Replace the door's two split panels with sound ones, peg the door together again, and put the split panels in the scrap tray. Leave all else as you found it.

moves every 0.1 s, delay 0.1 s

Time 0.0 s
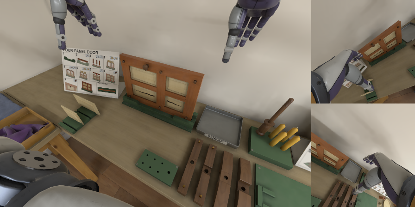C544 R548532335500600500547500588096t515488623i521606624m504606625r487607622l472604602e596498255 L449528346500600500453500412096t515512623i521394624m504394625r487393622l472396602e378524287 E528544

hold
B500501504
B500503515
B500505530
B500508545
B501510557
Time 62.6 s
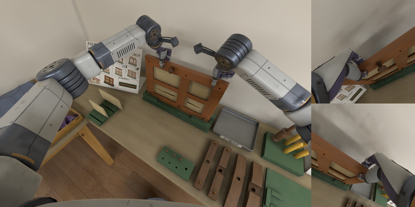C551 R565594359500600500555500584019t516533626i522567628m503567629r490541566l479539560e612575289 L511594395500600500444500417019t513469625i521435628m502435628r490460566l478461559e435560322 E504550

hold
Rt499520494
Rt498520494
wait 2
R500494500 L500493500
R500486500 L500485500
R500477500 L500476501
R499473499e501482506 L500473499
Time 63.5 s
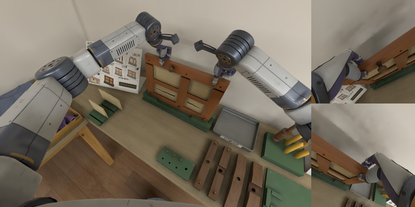C551 R565591359500600500555500583019t515532626i522566628m503566628r490541566l479539560e612574289 L511591394500600500444500417019t513469625i521435628m502435628r490460566l478461559e435558322 E504550

R497476495e503477505 L497476495
R494482491e506477502 L493483491
R487496484e506482499 L487496484e477499498
R483510478e507486497 L483510478
R480524474e509487495 L480525474
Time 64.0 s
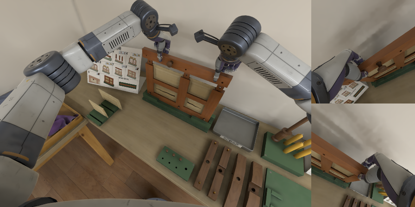C551 R562584355500600500555500583019t515532626i522566628m503566628r490541566l479539560e613565292 L508584390500600500444500417019t513469625i521435628m502435628r490460566l478461559e431555322 E504550

R480535472e508490495 L480535472
R482541472e504503496 L482541472
R483543473e500516497 L483543474
R484544474e496523498 L484545475
R484545474e494524498 L484545475
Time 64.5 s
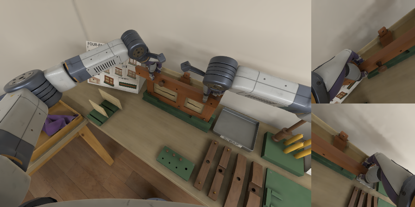C551 R552602341500600500555500583019t515532626i522566628m503566628r490541566l479539560e616564290 L498602377500600500444500417019t513469625i521435628m502435628r490460566l478461559e415565316 E504550

R484545475e493525498 L484545475
R484545475e492525498 L484545476
R485546476e491527497 L485545476
R485546477e490526497 L486546477
R487547479e489526496 L487547479
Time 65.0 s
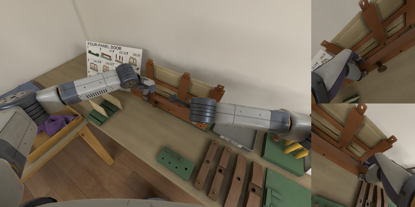C551 R545626329500600500555500583019t515532626i522566628m503566628r490541566l479539560e612577289 L491626364500600500444500417019t513469625i521435628m503435628r490460566l478461559e403576307 E504550

R487548480e489526495 L487548480
R489548483e489526494 L489548483
R491546486e490522494 L491547486
R495540491 L495540491
R498530495 L498530496
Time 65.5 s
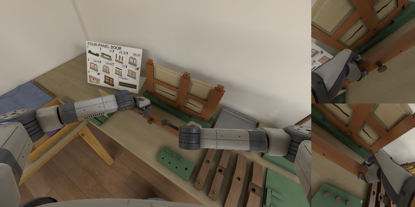C551 R539650320500600500555500583019t515532626i522566628m503566628r490541566l479539560e607589286 L485650356500600500444500417019t513469625i521435628m503435628r490460566l478461559e398586299 E504550

R500518499 L500518499
R500511499 L500511499
R500504500
hold
hold
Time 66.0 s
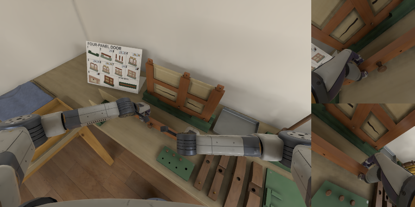C551 R539657319500600500555500583019t515532626i522566628m503566628r490541566l479539560e605594284 L485657355500600500444500417019t513469625i521435628m502435628r490460566l478461559e399591297 E504550

R500506500501500500500 L500506501501500499500
R500512500502501499500 L500512501
R499516499 L500516500502501499500
R499514499 L500513500
R500512499501500500500e497503500 L500511500
R500507499 L501507500
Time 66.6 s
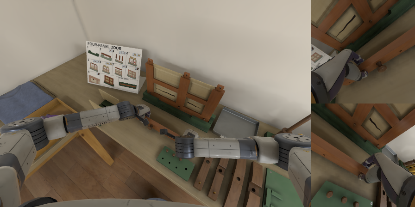C551 R538662319501600502556498583019t515532626i522566628m503566628r490541566l479539560e604596283 L485663355501600502443502418019t513469625i521435628m502435628r490460566l478461559e400593295 E504550

R500503500
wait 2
L500500500t502483495i500507498m501508497
L500499500t501494499i500502500m500503499
L500496500t500501500i500499500m500499500
L500493500t500503500i499497500m499497500
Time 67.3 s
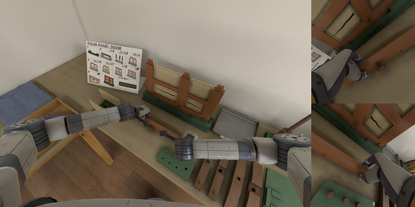C551 R538664319501600503556497583019t514532626i522566628m503566628r490541566l479539560e603597283 L485664355501600502443503418019t513469625i521434628m503434628r490460566l478461559e400594295 E504550

L501484501t500505499i499495499m499495499
L501475501t501513499i500489498m501489498
L502462504t501510499i502493498m503493498e495481509
L504453507t501505500i503497499m504497499e497477513
L509448513t501500500i502501500m503501499e503476517
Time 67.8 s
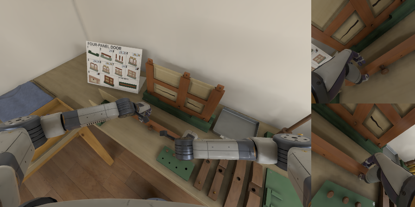C551 R538664319501600503556497583019t514532626i522566628m503566628r490541566l479539560e603597283 L485654356502600502444503418040t514480625i521425626m503425627r490460566l478461559e398590297 E504550

L514449517i501502500
L517450521499500501500m501501499
L518452522
L519453523t500499500
L519453525
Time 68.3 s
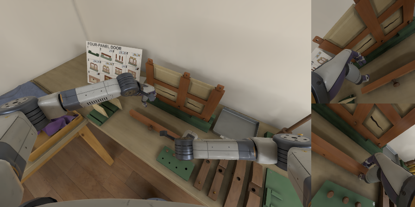C551 R538664319501600503556497583019t514532626i522566628m503566628r490541566l479539560e603597283 L492628364501600502444502417039t515480625i523426626m506426625r490460566l478461559e403579306 E504550

L520453526499499500500e525474521
L520454526
L521455527
L522458527
L524463528
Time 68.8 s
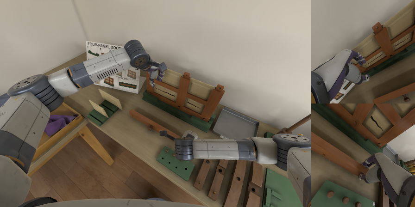C551 R538664319501600503556497583019t514532626i522566628m503566628r490541566l479539560e603597283 L502605377501600500444501417038t515480625i523426626m507426625r490460566l478461559e416567316 E504550

L524471528500500501500
L523485526
L520500522
L513515513
L505523506
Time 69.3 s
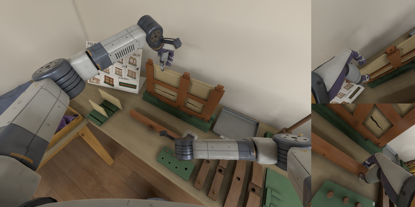C551 R538664319501600503556497583019t514532626i522566628m503566628r490541566l479539560e603597283 L514594390500600500444500417038t515480625i523426626m507426625r490460566l478461559e434560322 E504550

L500527502
L499525500
L500519500
L500511500e499502500
L501505500
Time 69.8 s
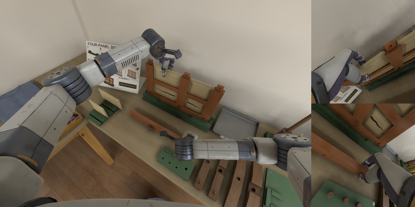C551 R538664319501600503556497583019t514532626i522566628m503566628r490541566l479539560e603597283 L515605392500600500444500417038t515480625i523426626m507426625r490460566l478461559e436565321 E504550

hold
L500500500
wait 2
Lt502484500i498507501m497507502
Lt502482500i499507501
Lt502482499i499507501m498508501
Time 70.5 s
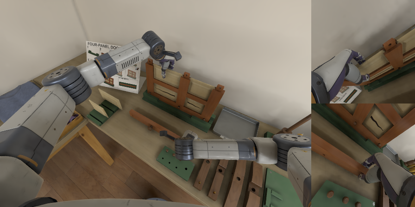C551 R538664319501600503556497583019t514532626i522566628m503566628r490541566l479539560e603597283 L515606392500600500444500417034t515477625i523428626m506428626r490460566l478461559e436565321 E504550

Lt501491499i500509500m500510499
Lt500494499i499510499m500511498
Lt500496499i499512497m500511497
Lt500494498i499514496m500512496
Lt500491496i499515495m501513494
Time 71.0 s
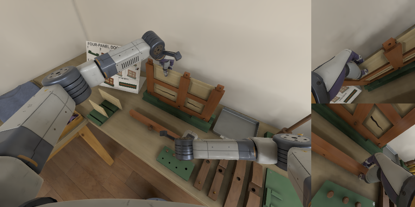C551 R538664319501600503556497583019t514532626i522566628m503566628r490541566l479539560e603597283 L515606392500600500444500417007t517462625i521440627m504440626r490460566l478461559e436565321 E504550

Lt499489496i499514494
Lt499485494i498513494
Lt499478492
Lt500472490
hold
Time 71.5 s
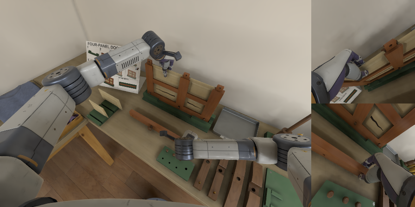C551 R538664319501600503556497583019t514532626i522566628m503566628r490541566l479539560e603597283 L515606392500600500444500417005t515466625i520446625m504446624r490460566l478461559e436565321 E504550

Rt499503499i500495499m500494498 L500494500
Rt500499500i500499500m500499500 L500484500t498490497
Rt500498500i500502500m500502500 L500470501t499486495
Rt500497500i499505500m500505500 L500458500t499481493
Rt500491499i499509499m500509499 L500451500t501474490
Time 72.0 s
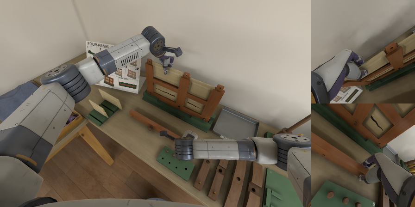C551 R538664319501600503556497583022t514530626i522567628m503567629r490541566l479539560e603597283 L515600392500600500444500417005t514466625i519445625m504445625r490460566l478461559e436562322 E504550

R500498500t501485498i500512498m501514498 L500447499t502469487
R500496500t501489498i502507498m502506498 L500452499t502467486e504472502
R501494500t501495499i502502499m502501498 L498458500
R501488500i502498500m502497499 L490468498
R500479500t500501500i501498500 L478478493
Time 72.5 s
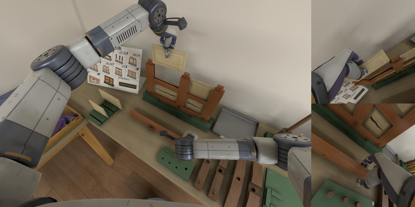C551 R538663319501600502556497583046t515517624i523578626m505578626r490541566l479539560e603596283 L515577392500600501444500417004t515463625i519443625m504443625r490460566l478461559e438550323 E504550

R497469505 L464486489
R492461512t500501500e497486514 L452492486
R488458522m500499500e491482521 L446502484
R483459531 L446511484500500499500
R482462537499500500500 L448518485e448514479
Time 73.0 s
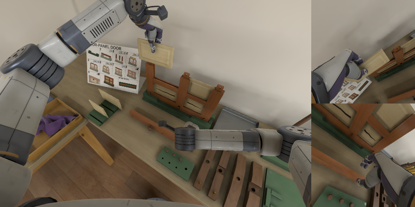C551 R536647324501600503556497583043t515518625i524576626m506576626r490541566l479539560e603590288 L496570386500600501444501417004t515462625i519442626m504443625r490460566l478461559e420550320 E504550

R480464540 L450522485
R480465542 L451525485
R479467542 L451527485
R479468542e474479522 L452528486
R479468543500500500500e473477521 L452529486500501500500
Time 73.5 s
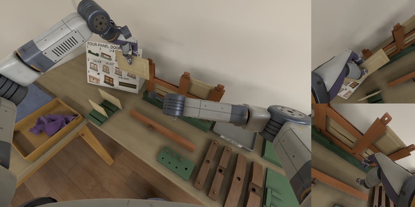C551 R526629344501600501556498583043t515518625i524576626m506575626r490541566l479539560e592582300 L471581378501600501444501417004t515462625i519442626m504443625r490460566l478461559e396557307 E504550

R481469545e472478519 L453530487
R482472546e472480516 L453531487
R484474548500500501500e470480515 L454532487500500499500
R487478550e470480513 L455532487
R492487552 L455533487
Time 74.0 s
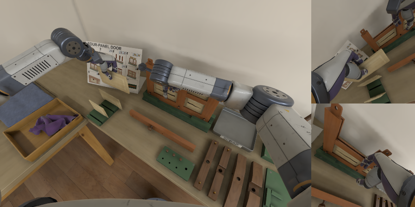C551 R517614367501600500556499583043t515518625i524576626m506575626r490541566l479539560e577572310 L447597372501600502444502417004t515462625i519442626m504443625r490460566l478461559e379563290 E504550

R498498553 L456533487
R503511546501499500500 L457535487
R504523533 L458536488501500500500
R503530518 L459538489
R502531507 L460540489
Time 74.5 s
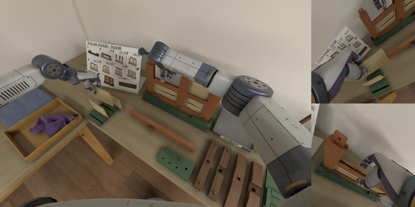C551 R515615390500600500555500583043t515518625i524576626m506575626r490541566l479539560e563568313 L425615365502600502444503417004t515462625i519442626m504443625r490460566l478461559e369564274 E504550

R501525501 L465543489
R501516500 L471546491
R501508500 L479543494501500500500
L488536496e501506499
L496525498
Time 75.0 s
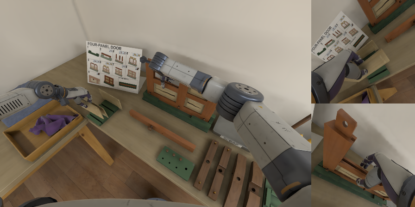C551 R515625392500600501555499583043t515518625i524576626m506575626r490541566l479539560e561573312 L408636361502600503444503417004t515462625i519442626m504443625r490460566l478461559e366567266 E504550

L499514500
L500507500
hold
hold
hold
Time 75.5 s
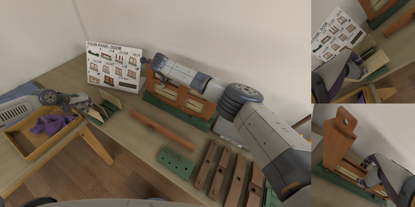C551 R516625392500600501555499583043t515518625i524576626m506575626r490541566l479539560e561573312 L407644360502600504444504417004t515462625i519442626m504443625r490460566l478461559e367568267 E504550

Rt501508500i497493500m498493500
Rt501517501i498493501m497493502
Rt501517500i499493501m498493502
Rt501513499i500493500m500491500
Rt501514497i500491499m500489498
Rt502519495i499491499m500488497
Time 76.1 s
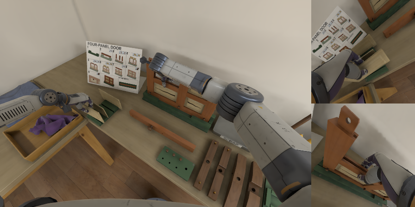C551 R516625392500600501555499583021t516532625i522568627m504568628r490541566l479539560e561573312 L407644360502600504444504417004t515462625i519442626m504443625r490460566l478461559e367568267 E504550

Rt502525492
Rt502528491i499491499
Rt502528490i499490498
Rt501528490
Rt500527490
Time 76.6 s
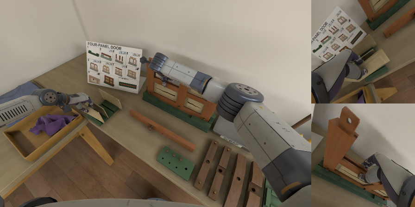C551 R515625392500600501555499584018t516535626i521568628m503568629r490541566l479539560e561573312 L407644360502600504444504417004t515462625i519442626m504443625r490460566l478461559e367568267 E504550

hold
hold
hold
R501490500e501492503 L501503500501502499500
R500478500e503485504 L501507500502504499500
R500463501 L501510500503505499500
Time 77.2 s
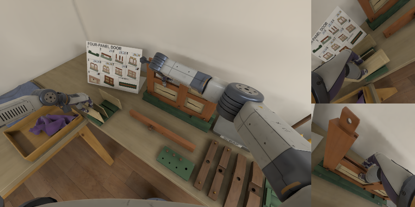C551 R516624392500600501555499583018t515535626i521569628m503568629r490541566l479539560e561572312 L407644360502600504443504418004t515462625i519442626m504443625r490460566l478461559e367569267 E504550

R500454500 L501510500502504499500
R500448499 L501510499501502499500
R500447499 L501509499
R500450500 L500508500
R500454499 L500507500
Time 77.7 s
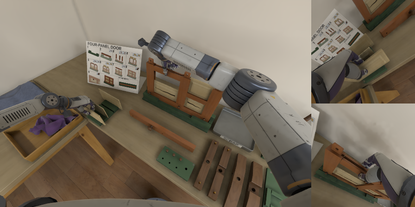C551 R516602392500600501555499583018t515536626i521569628m503569629r490541566l479539560e563561314 L407649360504600507439508421004t515462625i519442626m504443625r490460566l478461559e368572267 E504550

R498467496e499480502 L500504500
R496479492
R494495483
R492508474
R492525469
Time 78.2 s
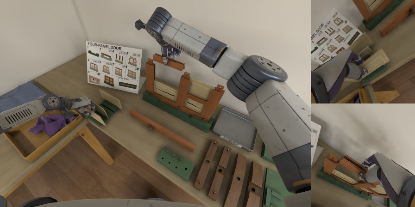C551 R514587389500600501555499583018t515536626i521569628m503569629r490541566l479539560e564554315 L407651360504600507439508421004t515462625i519442626m504443625r490460566l478461559e368572268 E504550

R493537468
R494546469e511528495
R495549473e509527494
R495553477e506528493
R496555482e503529492
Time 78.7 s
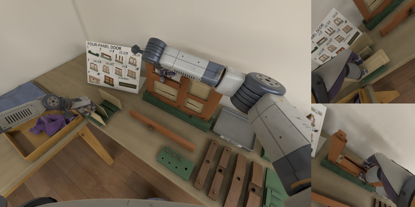C551 R511605373500600501555499583018t515536626i521569628m503569629r490541566l479539560e570566313 L407651360504600507439508421004t515462625i519442626m504443625r490460566l478461559e368572268 E504550

R497557486e501530491
R498557490e498528491
R498557493e496527491
R498557495e494527490
R499557497501501500500e492526490
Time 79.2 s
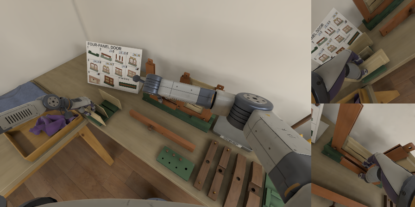C551 R509634366500600501555499583018t515536626i521569628m503569629r490541566l479539560e570581308 L407651360504600507439508421004t515462625i519442626m504443625r490460566l478461559e368572268 E504550

R500554498e491523490
R500545499e491518492
R500532500
R500520500
R500511500
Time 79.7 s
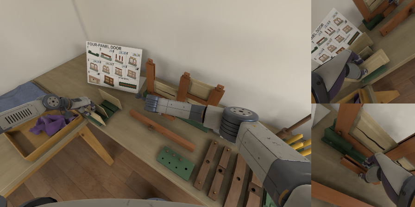C551 R509658365500600501556499583018t515536626i521569628m503569629r490541566l479539560e566591304 L407651360504600507439508421004t515462625i519442626m504443625r490460566l478461559e368572268 E504550

R500504500
hold
R500500500
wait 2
R498504499502499499500 L500501500t498498499i500508497m500505497
R497508497504498498500 L500499500t499500500i500501500m500501500
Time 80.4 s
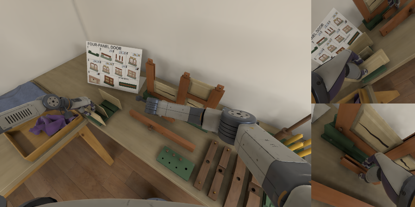C551 R509661365500600502556498583018t515536626i521569628m503569629r490541566l479539560e565592303 L407651360504600507439508421004t515462625i519442626m504443625r490460566l478461559e368572268 E504550

R497511496504497497500 L500496500t500502500i500498500m500498500
R497510496504498498500 L500492500t500502499i499495500m500495500
R498508497 L500481500t501510499i500489500m500489500
R500506499 L501472501t500513499i502487500m501488500
R501503500 L503467505t500509500i503493500m502493500
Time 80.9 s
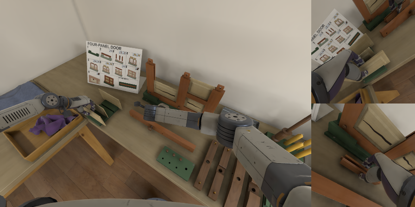C551 R508666364503600508553492584018t515536626i521569628m503569629r490541566l479539560e564595301 L408648360504600507439508421015t515468625i519437625m503438625r490460566l478461559e367571267 E504550

L508469511499500501500t500503500i503498500
L517473524498499501500i503501500
L526478536497498501500i502501500m501500500
L531487545497497501500e525510544
L532496548497497502500e531510548
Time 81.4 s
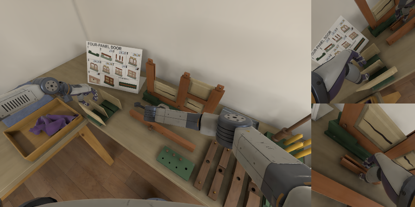C551 R508666364503600508553492584018t515536626i521569628m503569629r490541566l479539560e564595302 L414633369503600505440505420031t515476624i523430626m506431625r490460566l478461559e370570274 E504550

L529508546498497502500
L525520541498497501500
L516529527498498501500
L508533514
L501533504
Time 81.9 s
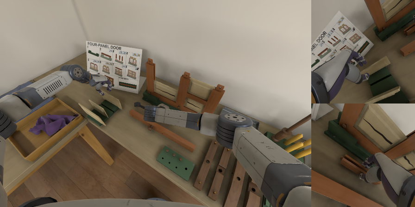C551 R508666364503600508553492584018t515536626i521569628m503569629r490541566l479539560e564595301 L427638389501600499443500418030t515476624i523431626m506431625r490460566l478461559e386576294 E504550

L500530500
L500521500
L500513500
hold
hold
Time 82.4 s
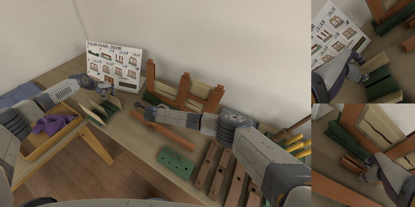C551 R508666364503600508553492584018t515536626i521569628m503569629r490541566l479539560e564595301 L427650390501600500444500417030t515476624i523431626m506431625r490460566l478461559e391582296 E504550

hold
Lt501486500i498507500m497507501
Lt502484499
Lt502485499i499507500m498508500
L500500500500499500500t501493499i499507500m500510498
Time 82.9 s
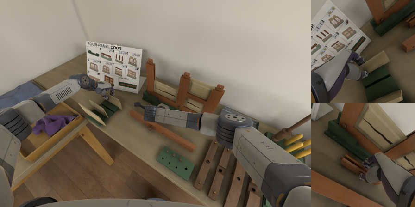C551 R508666364503600508553492584018t515536626i521569628m503569629r490541566l479539560e564595301 L427651390500600500444500417012t516464624i522437626m503437626r490460566l478461559e391582296 E504550

Lt500497500i499508500m501510498
Lt500495499m501510497
Lt500490498i499510498m501511496
Lt500485495i500511496m501512494
Lt500480493i500510497m501513494
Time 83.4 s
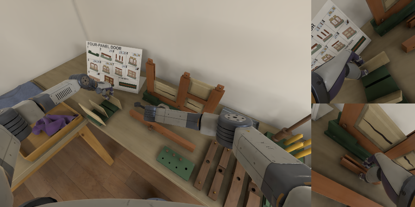C551 R508666364503600508553492584018t515536626i521569628m503569629r490541566l479539560e564595301 L427651390501600500444500417006t516464626i521443626m504444626r490460566l478461559e391582296 E504550

Lt500477492
Lt500475490
hold
hold
hold
